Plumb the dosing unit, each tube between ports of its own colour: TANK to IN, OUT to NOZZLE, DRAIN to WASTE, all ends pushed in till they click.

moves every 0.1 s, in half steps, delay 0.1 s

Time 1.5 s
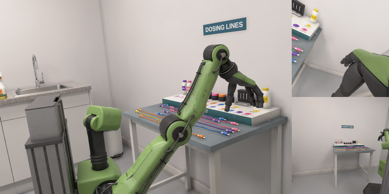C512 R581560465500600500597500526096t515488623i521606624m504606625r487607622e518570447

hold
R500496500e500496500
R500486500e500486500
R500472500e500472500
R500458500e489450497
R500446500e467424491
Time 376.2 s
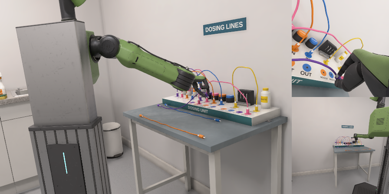C512 R576567585541590486591459501002t515535624i516559626m506545563r490543556e537536517

R504464522531508492500
R504482511517504496500
R500492503
hold
R500500500500500500500
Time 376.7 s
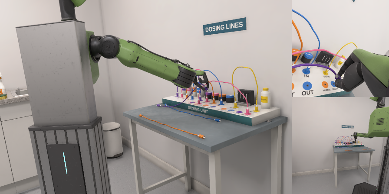C512 R577562588544590497589456491002t515535624i516559626m506545563r490543556e538535517

R500500500
B493500500
B478500500
B463500500
B457500499
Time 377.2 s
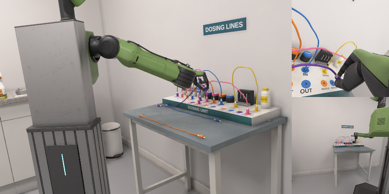C512 R576562582544590496590456492002t515535624i516559626m506545563r490543556e537535510

B462500498
B476500498
hold
hold
hold
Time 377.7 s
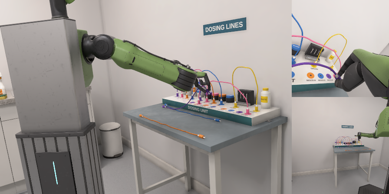C512 R575562570544590497589456491002t515535624i516559626m506545563r490543556e535535499

hold
hold
hold
hold
hold
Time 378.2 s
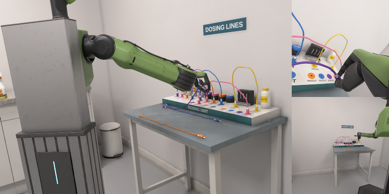C512 R575562570544590497589456491002t515535624i516559626m506545563r490543556e535535499

R510504498510506498500
R525510496521514497500
R543520493534524495500
R555526489543530493500
R560528486549532493500
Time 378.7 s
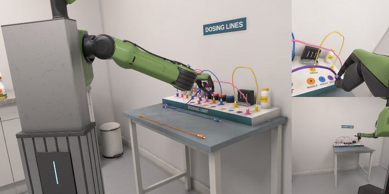C512 R582566569547588509585458469002t515535624i516559626m506545563r490543556e536534498

R560528483550532491500
R558526482550532491500
R557526481552532492500
R558528479551532494500
R562532475551532494500
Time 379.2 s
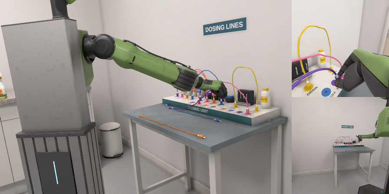C512 R598572566558575531568475431002t515535624i516559626m506545563r490543556e535535497

R568538472548530494500
R566544470542524497500t501509498i501490497
R551550484529512504500t501511497i501488496
R531550501513502509500t502513496i502487495
R512532508t502515495i502486495
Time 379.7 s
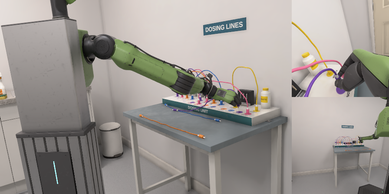C512 R613584561564564542555499417002t514535624i516558626m506545563r490543556e533540500

R502512504t503516494i503484494
Rt502514495i502486495
Rt502509497i501491497m500501499
Rt502507498i501493498
Rm500500501
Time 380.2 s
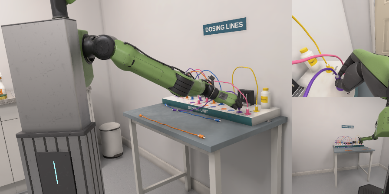C512 R613585562563565542556500417003t515534624i516558625m506545562r490543556e532540501

R500500500503502500500
R500502500507506501500
R500506500507506501500
R500506500
R500508500500498500500
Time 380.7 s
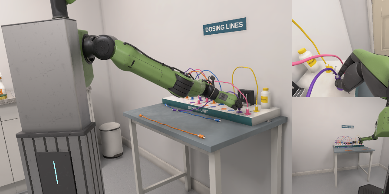C512 R613586562564564543553504415002t515534624i516559626m506545564r490543556e532541501

R498510499500496500500
R498508499500496500500
hold
Rt501510497i501491497
Rt501511496i502489496m500500499
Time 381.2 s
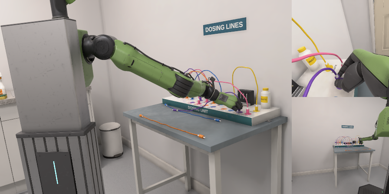C512 R613587562563564544555504417002t515534624i516559626m506545564r490543556e532541501

Rt501513496i502488496
R500504500500498500500t502520493i503481493
R501508498500496500500t503528488i504473487
R501512498500494500500i505472487
R501514498499494502500t503528487i505472486
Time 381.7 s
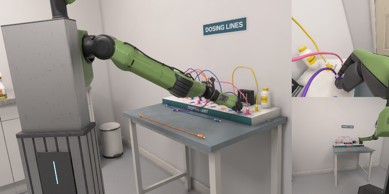C512 R613588562562563546557504418001t515536624i517558625m506545563r490543556e532541500

R501514498499496502500
R501514498
hold
hold
R502506501t501516495i502484494
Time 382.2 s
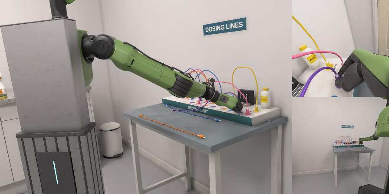C512 R613588562561563547559503419000t516536624i516558625m506545563r490543556e532541499

R502500501500500500500t500501500i500498500
R502500501t500499500i500501500
R500498500t500498500i500503500
R497492500498504499500t500497499i500503499
R494484500497508500500t500497500i500504500
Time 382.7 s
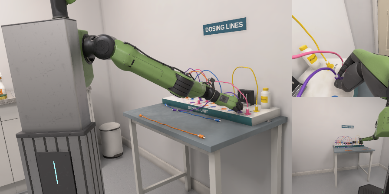C512 R613588562562563546558503419005t515533624i516561626m506545563r490543556e532541499

R493480502497510500500t501497500i500503500
R493482499498510499500t500498500m500499504r500498504
R495488496500508500500i499501500r500499505
Rt499499500m500499508r500499505
R500500500500500500500r500499506
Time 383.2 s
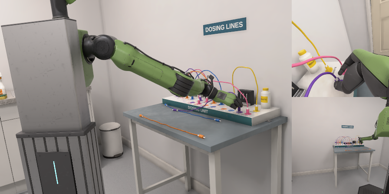C512 R612584561565564541552502415009t515530624i515565626m506543567r490542560e532540501

hold
Rm500500502r500499504
R500498500t500503501i500495500m500500503
R505498504500496500500t500504501i500494500
R509498508500494500500t500504500
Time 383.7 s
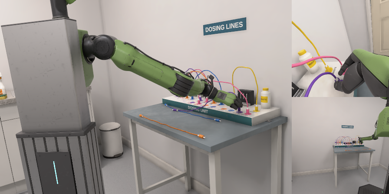C512 R612584562565564542553502415006t515531625i515561626m507543573r490540566e532540501

R508500509500494500500t500506500i501494500
Rt500506500i501494500
R499500502i501494500
Rt500505499i501494499
Rt500507497i501491497
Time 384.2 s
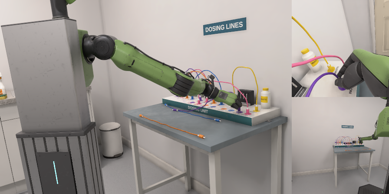C512 R613584563563564544555502417000t515536625i516556626m507543574r490540566e532540501

R500500500t502522492i504478491m500500498r500500498
R501500498500502500500t503526489i505474488m500500497r500500497
R501502496t502518494i503482493m500500497
R501508496500498500500m500500497r500500497
R500516494500494500500m500500497r500500497
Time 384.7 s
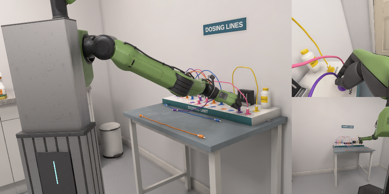C512 R613585562564564544555502417000t515538625i516554626m507543571r490541563e532540501

R500522494500492500500t502521492i504480491m500500497
R501526493499492502500t502524490i505477489m500500497r500500497
R502532494499492502500t502527488i505474487m500500497
R502536494497492503500t503531486i506471485m500500497r500501497
R501534496497494503500t503533484i506469483m500500497
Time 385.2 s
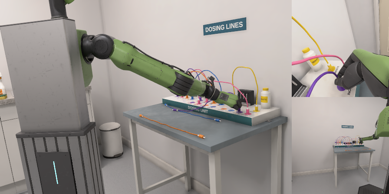C512 R613586562561563548561501421000t517538625i517552625m507543566r490541558e532540498

Rt503534482i506468481r500501498
Rm500501498r500501499
Rt502534483r500501499
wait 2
R499510502499508504500t502530485i505471484
R499496504499514504500t500515493i502487493m500499504r500499504
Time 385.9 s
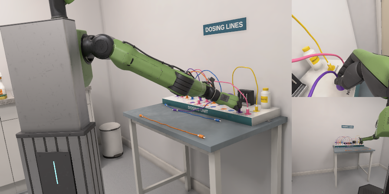C512 R613586562561563548561501420000t517538624i517553626m507544563r490543556e532540498

R497494503499512502500t499497499i499505499m500499509r500498508
R494494500t499490500i498512500m500500508r500499507
R489492491500502497500t499488501i497513500m500500506r500499506
R482492484498502496500
R476494479497502495500t499497500i499503500m500500502
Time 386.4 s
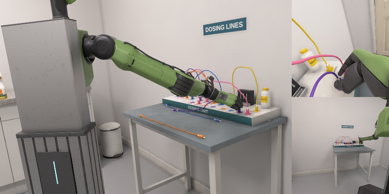C512 R612585560564563544556500417012t515528624i515566625m507544573r490540565e533539498

R469492478497502495500m500500502r500500501
R459480474494506492500t500501500
R446470477488506492500
R433462510483490495500
R421460548479470500500
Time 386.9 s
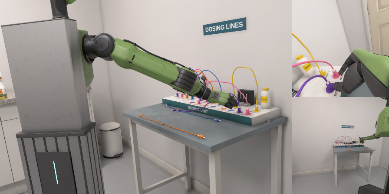C512 R600580556568562538555490417012t515528624i515566625m507543574r490540566e535534491

R414456568479458503500
R411456571482454503500
R408456568484452500500
R405458563487450499500
R402458560487450499500
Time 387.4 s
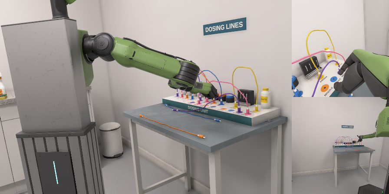C512 R576568574550570552583480448012t515528624i515566625m507543574r490540566e538527490

R402458557489450498500
R400458556489450498500
R398460552487450497500
R400462548488450495500
R406464543492452493500
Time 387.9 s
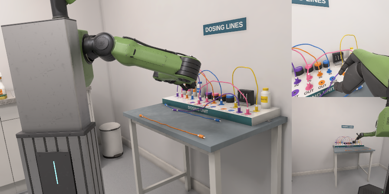C512 R550558587527575560596473490012t515528624i515566625m507543574r490540566e539525492

R424472532497460495500
R445480521498472496500
R469490510498484499500
R488496505500494500500
hold
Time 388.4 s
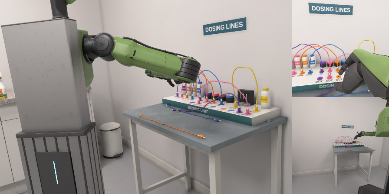C512 R537553592516576564595470512012t515528624i515566625m507543574r490540566e538526492

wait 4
R502502501
hold
hold
hold
B502500495
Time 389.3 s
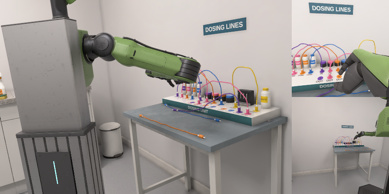C512 R537554593516576564595470512012t515528624i515566625m507543574r490540566e538526492

B506500483
R500500500 B512500465
R501502498 B518499448
R503502497 B523499436
B525498430
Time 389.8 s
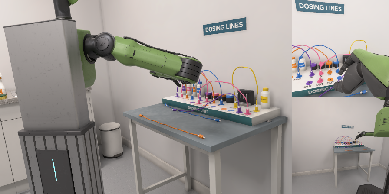C512 R551554581524576561595470499012t515528624i515566625m507543574r490540566e539524482

B524498431
B522499438
B518499450
B513499464
R499498502 B507500481
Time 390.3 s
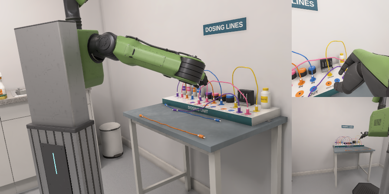C512 R569554562536576555593470480012t515528624i515566625m507543574r490540566e537524467

B508500498
R497498501 B518500508
R500500504 B534500512
B549501516
B557501519
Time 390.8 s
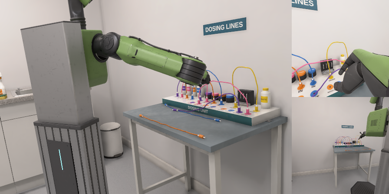C512 R573553576535575556594470481012t515528624i515566625m507543574r490540566e543525481

B560501520
B556501517
B549501516
B536500511
B521500506
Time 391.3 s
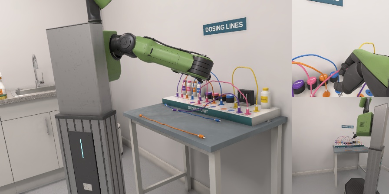C512 R581554610532576557595470487012t515528624i515566625m507543574r490540566e556526512

R496496494 B507500506
B500500517
B498500533
R498500504 B499500551
R500502509 B500500564
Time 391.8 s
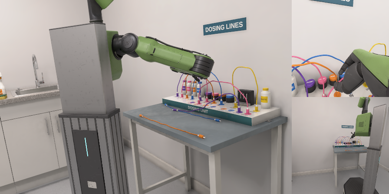C512 R576554622527575560595470495012t515528624i515566625m507543574r490540566e559526524

B500500570
B500500569
R498498499 B500500562
B500500552
B500500536
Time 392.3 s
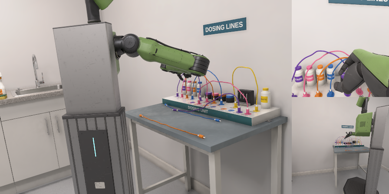C512 R554554652512576564594470517012t515528624i515566625m507543574r490540566e561527552

R501500499 B500500518
hold
R502500496
hold
R500500500
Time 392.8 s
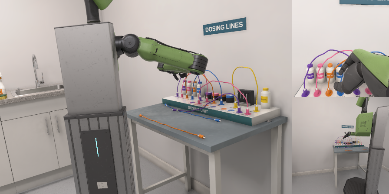C512 R551554655510576565593470520012t515528624i515566625m507543574r490540566e561526556

hold
hold
R492518488494496500500
R485538476487490498500
R481566463479484498500
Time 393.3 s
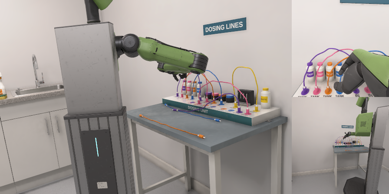C512 R550557653509578562593471524012t515528624i515566625m507543574r490540566e562523555

R481586454472480499500
R476592446467476501500
R470588437467476501500
R470584431465476501500
R482582432465476501500
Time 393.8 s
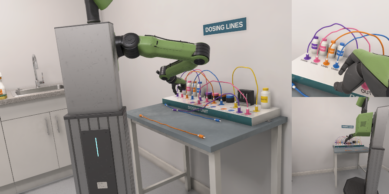C512 R544579639499592539585480548012t515528624i515566625m507543574r490540566e565512553

R501580452470478504500
R518576475479480509500
R514560492490484512500
R503540500497486514500
R497518503500492511500
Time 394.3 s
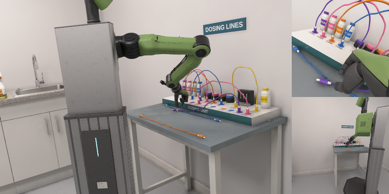C512 R545596632486596524577495564012t515528624i515566625m507543574r490540566e566506556

hold
hold
hold
hold
hold
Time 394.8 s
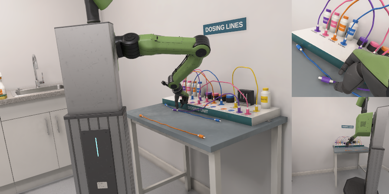C512 R544596632484596523576497565012t515528624i515566625m507543574r490540566e566505557

hold
hold
hold
R491510505504494507500
R484518512508486517500
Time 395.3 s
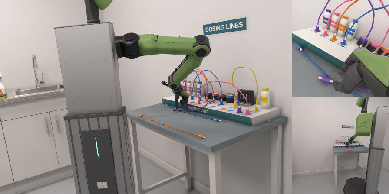C512 R544597632482595524575497566012t515528624i515566625m507543574r490540566e566507555

R480522517512482522500
R478518515514484520500
R480512511512490513500
R483504502
R486502494
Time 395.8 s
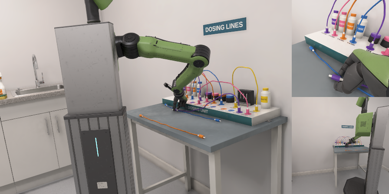C512 R538601635467590530567500574012t515528624i515566625m507543574r490540566e562518546

R489502491497500500500
R493506493499500501500
R497510497501500501500i500499500
hold
R500504500
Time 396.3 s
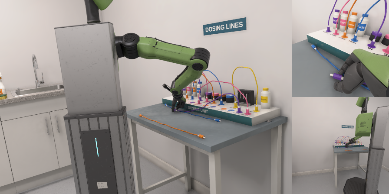C512 R537602634466589530567501574011t515528624i515566625m507543574r490540566e561520544

R500502500
hold
hold
hold
hold
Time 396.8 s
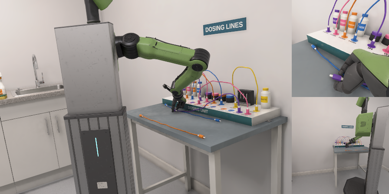C512 R537602634466589530567501574011t515528624i515565625m507543574r490540566e561520543

hold
R500502500502494496500t500504500i501495500
R499502501502492493500
R499502501500494494500i500495500
R501502501t499505500i500495500
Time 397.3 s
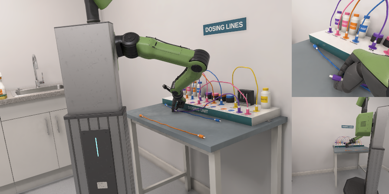C512 R537602634468590529564498577006t516531624i516561625m507544574r490540566e561521542

Ri500495500
Rt499505500
Rt499504499i500496499
Rt500510496i502491496m500500498r500500498
Rt500516494i503484494m500500497r500500497
